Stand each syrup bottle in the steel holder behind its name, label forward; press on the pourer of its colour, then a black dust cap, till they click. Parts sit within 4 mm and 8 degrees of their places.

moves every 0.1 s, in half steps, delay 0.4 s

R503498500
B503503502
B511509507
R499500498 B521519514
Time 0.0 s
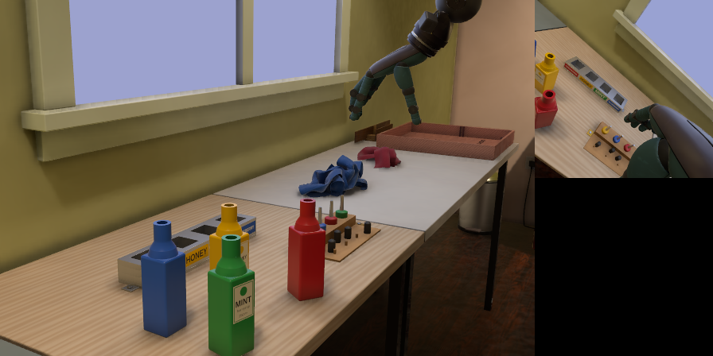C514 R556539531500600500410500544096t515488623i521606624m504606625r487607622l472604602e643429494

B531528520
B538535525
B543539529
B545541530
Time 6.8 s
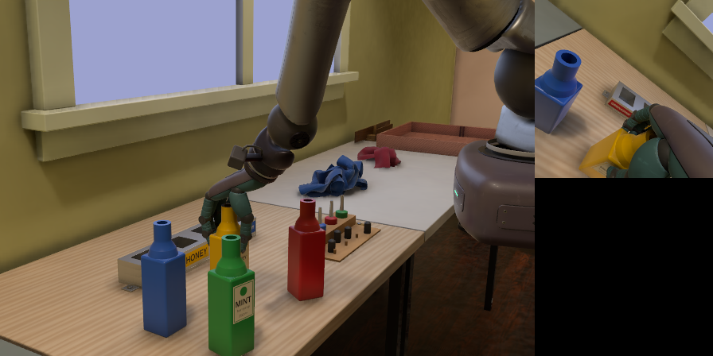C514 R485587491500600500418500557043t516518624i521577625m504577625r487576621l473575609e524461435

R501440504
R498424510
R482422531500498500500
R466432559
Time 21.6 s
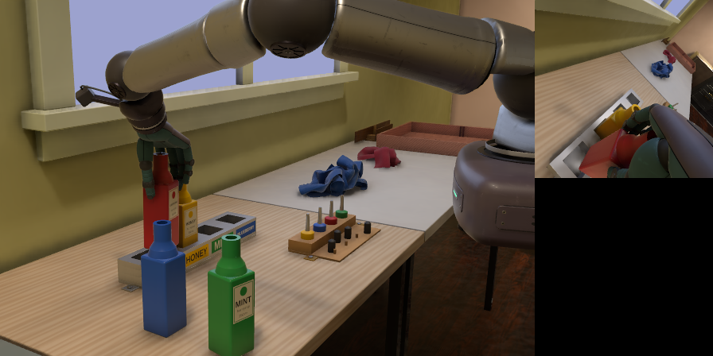C514 R451571516500600499533501594043t515519624i521576625m504576626r487576622l472573609e508498431

hold
hold
hold
hold
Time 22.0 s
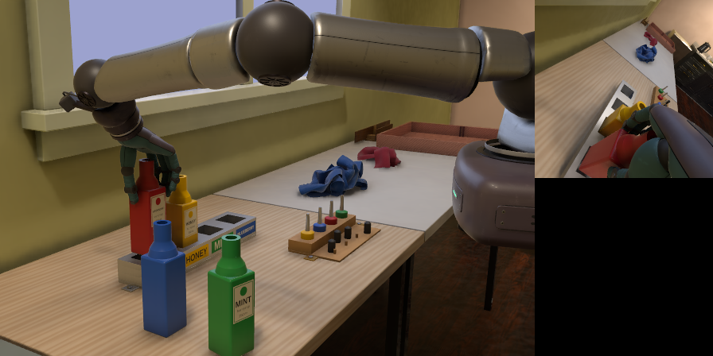C514 R446574518500600500551500586043t515519624i521576625m504576626r487576622l472573609e505505441

R503494503
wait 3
R504496502
R506500500500498500500
R507504499500496500500
R507506499
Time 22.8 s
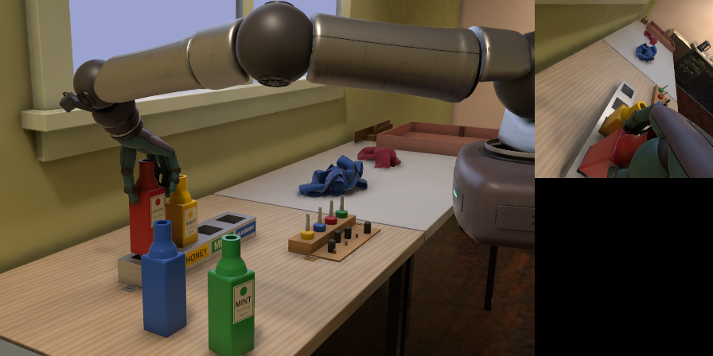C514 R446574518500600500551500586043t515519624i521576625m504576626r487576622l472573609e505505441

R506508500t499528492r501496499
R503510500
R503510500
R503510500
R503508500
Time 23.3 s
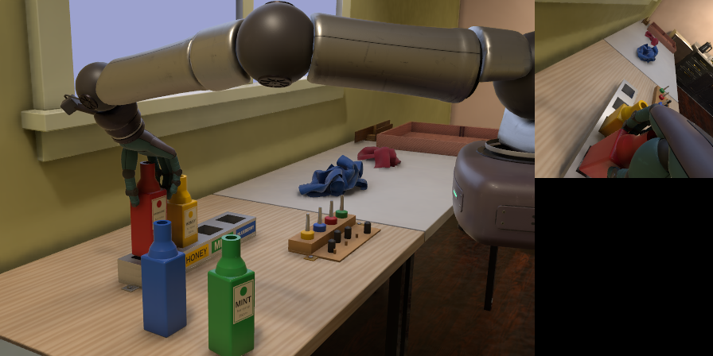C514 R446575518500600500549500587043t515519624i521576625m504576626r487576622l472573609e505505440

R501510502
R501510502t502527492m500491497
R503510503
R504510502
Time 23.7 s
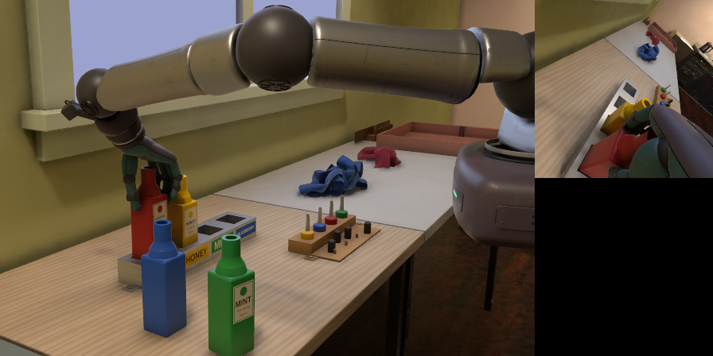C514 R446578518500600500549500587043t514519624i521576625m504577626r488577622l472573609e505506440

R504510502
R504510502
R503508503
R503508503
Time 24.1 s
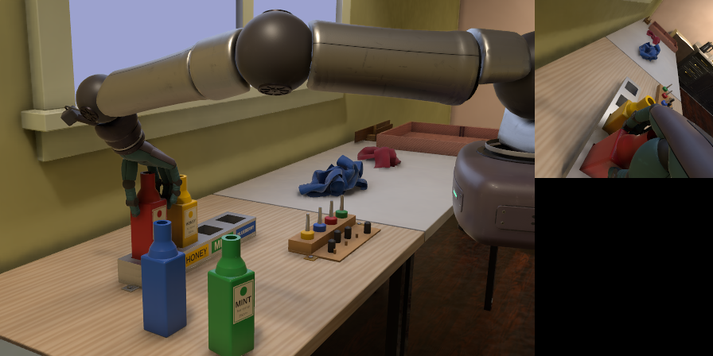C514 R446580518500600500549500587043t514519624i521576625m504576625r488577622l472573609e505508440

R501508502
R503510500
R503510500
R504510502
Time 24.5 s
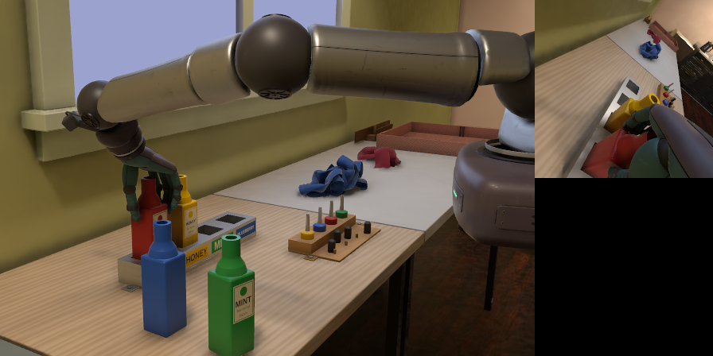C514 R446583518500600500549500587043t514519624i521576625m504576625r488577622l472573609e504509441

R503510503
R501508502
R503504500
hold
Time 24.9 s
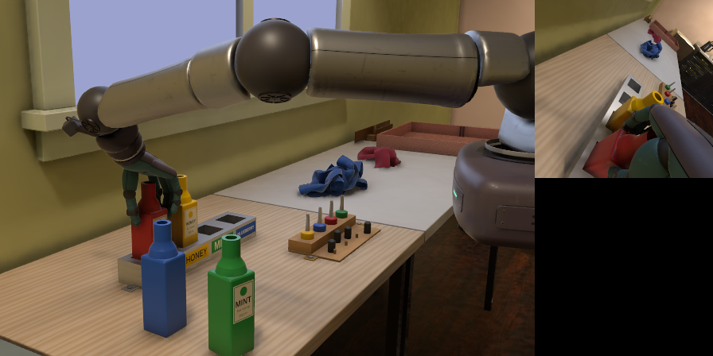C514 R446585518500600500549500587043t514519624i521576625m504576625r488577622l472573609e504510441

hold
R504502502t501520496i500490499m500494499r500497500
R504500502t500506500i500497500m500498500r500499500
Rt500499500i500501500m500501500r500502500l500501500
Rt500497500i500503500m500504500r500504500l500504500
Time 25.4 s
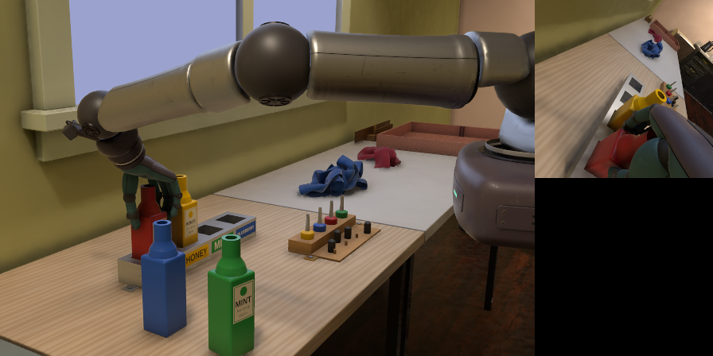C514 R446586518500600500549500587043t515518624i521576625m504576625r488576621l472573609e504511441

Rt500495500i500506500m500506500r500506500l500507500
R501496502t500482500i500519500m500518500r500517500l500517499
R501482502t500479499m500517500r500517500l500518497
R503460500t500486500
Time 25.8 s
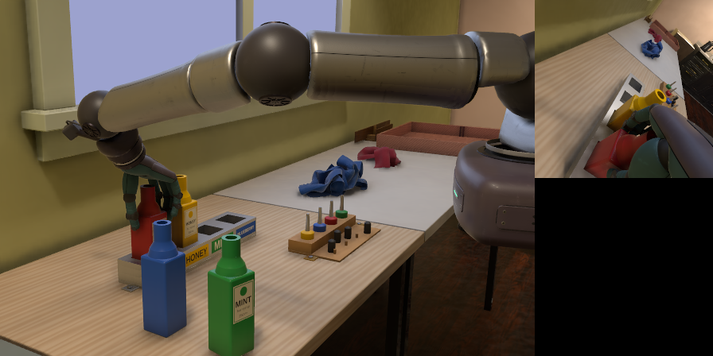C514 R446586518500600500549500587048t515515624i521578625m504578625r488578622l472575610e504511442

R503430500t500496500l500507497
R504406499e503454492
R505390490t500502500e507446483
R510390475e510442472
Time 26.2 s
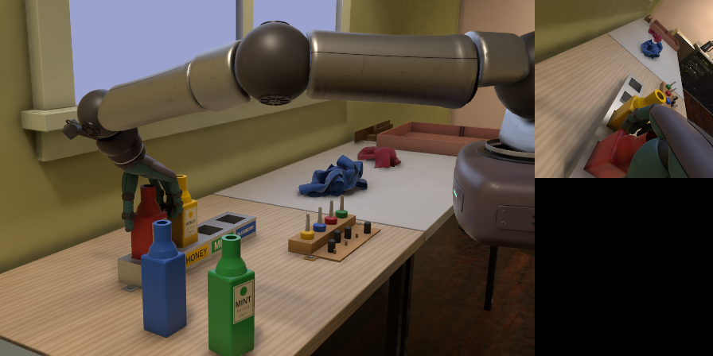C514 R446584518500600500549500587085t515496624i521596625m504595625r488596622l473592608e504510441

R521414439l500502499e517446440
R532446403500502500500e529458406
R540472375e537468385
R543488361500504500500e545476381
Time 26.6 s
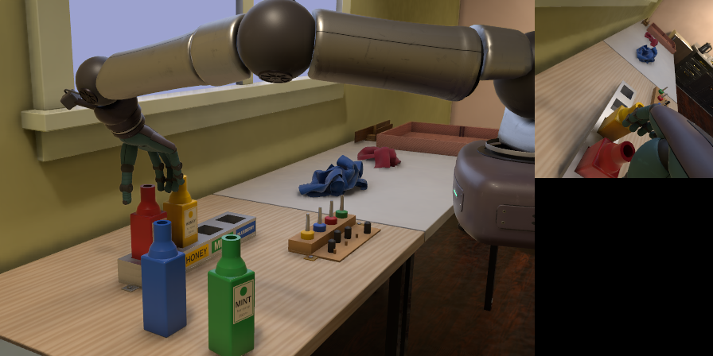C514 R447569517500600500549500587084t515497624i521596625m504597625r488597622l472596607e505501438

R545494360
R545496360500504500500
R544500368499504498500
R539506381499504498500
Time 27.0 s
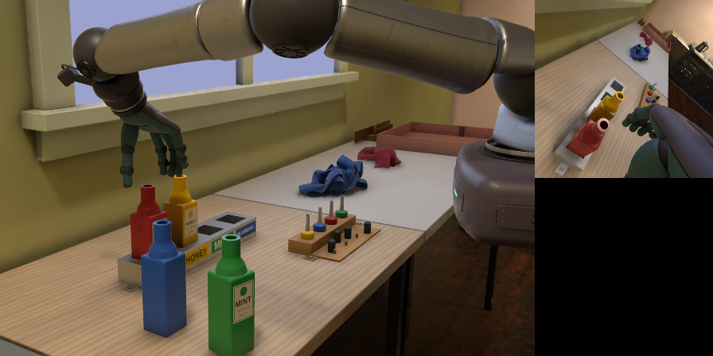C514 R452562499500600500550500587084t515497624i521596625m504597625r488597622l473595607e511495421

R530516410
R521522442500502500500
R512520471
hold
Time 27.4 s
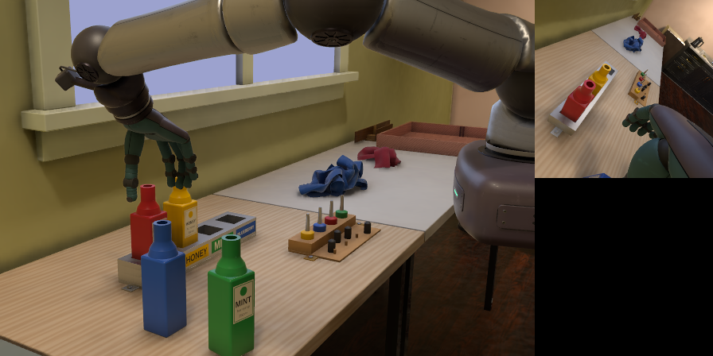C514 R458562479499600500552500586084t515497624i521596625m504597625r488597622l473595607e518492408

R505504496
hold
hold
hold
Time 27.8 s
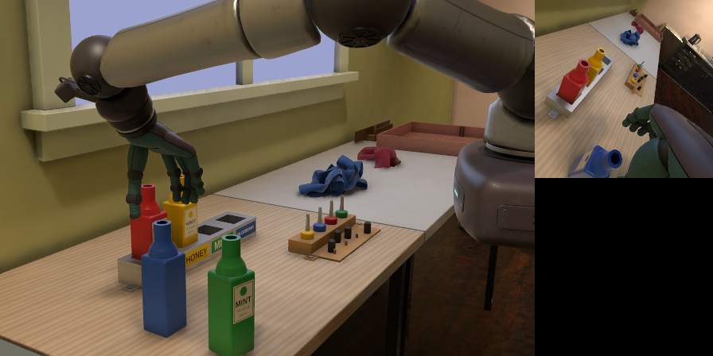C514 R461565469500600500553500585084t515497624i521596625m504597625r488597622l473595607e523492401

R500514503494500490500t500505500i500494500m500495500r500495500l500495502
R498532504489500481500
R497552505482500470500t500505500i500495500m500495500r500495500l500495502e452538558
R497564505478500466500t500505500i500494500m500495500r500495500l500495501e446552569
R498568504481500472500t500505500i500494500m500495500r500495500
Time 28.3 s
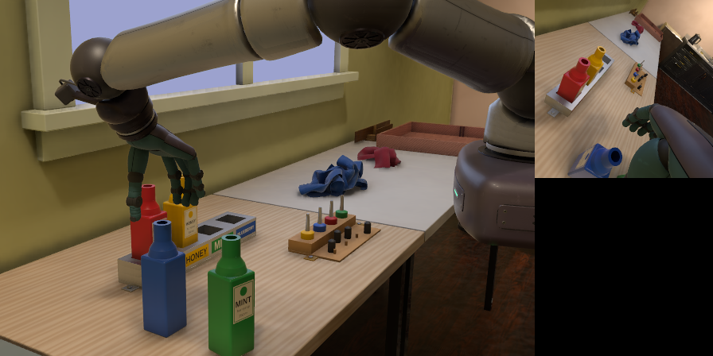C514 R461565469500600500553500585084t515497624i521596625m504597625r488597622l473595607e523492400

R500564503486500481500t500505500i500494500m500495500r500495500l500497500
R501560502t500505500i500495500m500495500r500495500l500497500
R503556500t500505500i500495500m500495500r500495500l500496500
R504550502t500505500i500495500m500495500r500495500
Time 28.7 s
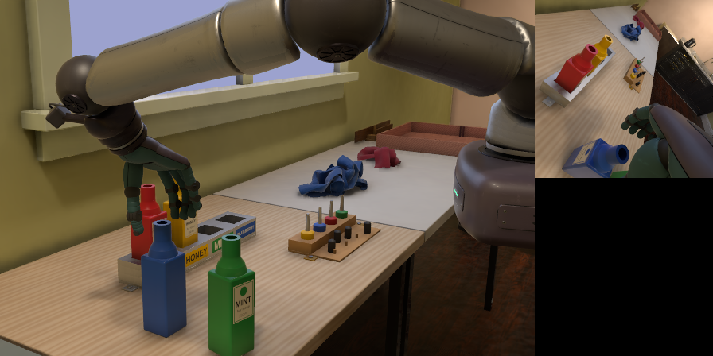C514 R461573469516598491553499585070t515504624i521588625m504590625r488590622l473587610e515499410

R501542502t500505500i500495500m500495500r500495500l500497500
R501528502t500504500i500495500m500495500r500495500l500497500
Rt500504500i500495500m500495500r500495500l500497500
Rt500504500i500501500m500495500r500495500l500497500
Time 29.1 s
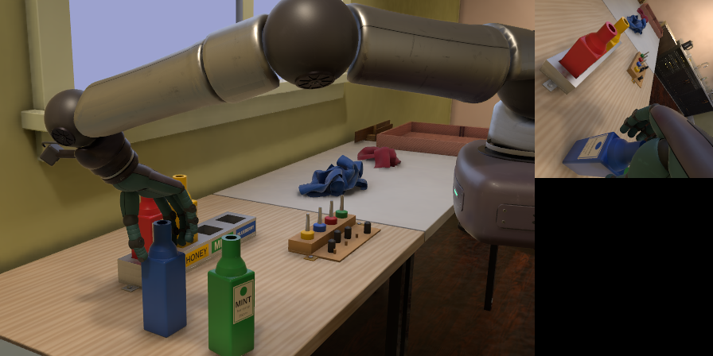C514 R461582469522597487553500585059t515509624i521582625m504584625r488584622l473583610e513504414

Rt500504500i500501500m500495500r500495500l500497500
R503500500t501509499i500495499m500498499r500499500l500496500
Rt502520496i500488498m500496498r500497499
Rt502529493i500484497m500493498r500496499
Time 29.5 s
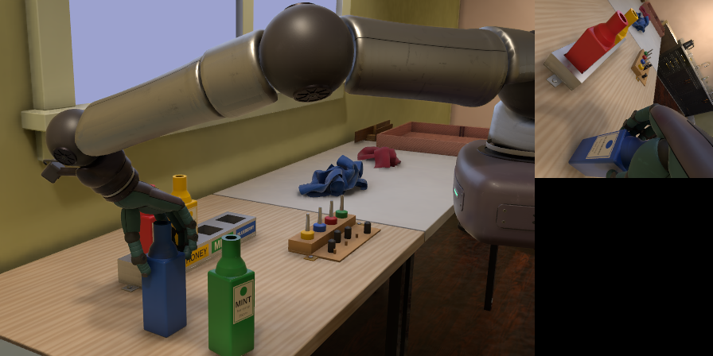C514 R461588469522597487553500585048t515515624i521577625m504578625r488578622l473579610e512507414

hold
Rt501527493i499483497m500491498l500498500
R503496503m500491498
R503482503
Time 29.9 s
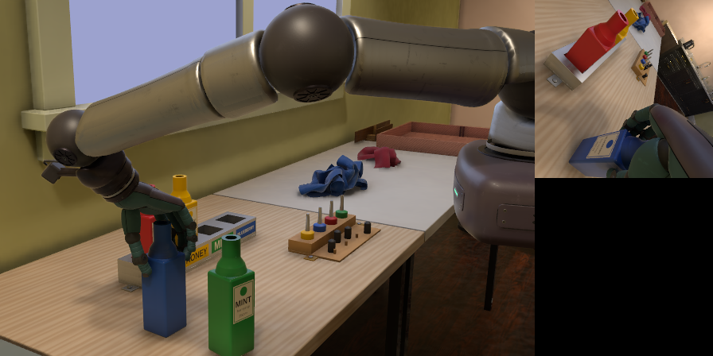C514 R461588469522597487553500585045t515517624i521577625m504577625r488577622l473575610e512507414

R504462502
R504434505500496500500
R508416512500490500500
R516420537500468500500e522452473
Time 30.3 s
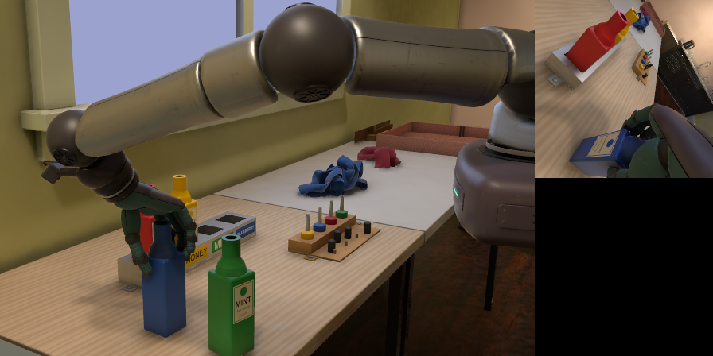C514 R461588469522597486553500585043t516518624i521576625m504576625r487576621l473573610e512506414

R528436563500444500500
R538458586500422500500
R543476595502412499500
R546486601502408499500
